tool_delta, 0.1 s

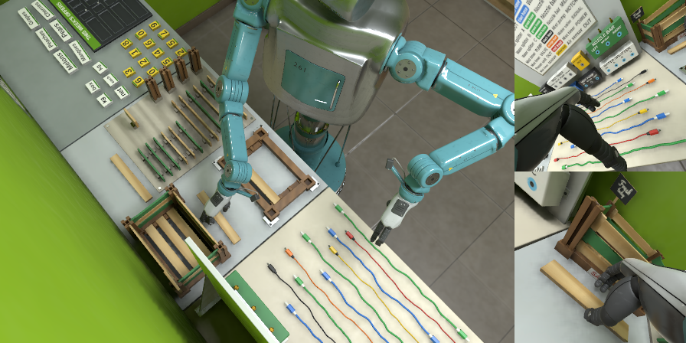R -127 1450 439, 0 100 0, -79 0 -61, 43, tips 15 18 124, 24 76 125, 6 76 126. L 372 1257 356, 0 100 0, 49 0 87, 96, tips 15 12 123, 21 -106 124, 4 -106 125. Base. Camera 1476, 0 92 38, 100 0 0

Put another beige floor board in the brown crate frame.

R500500505t500500500i500500500m500500500 L500500500 B500500500
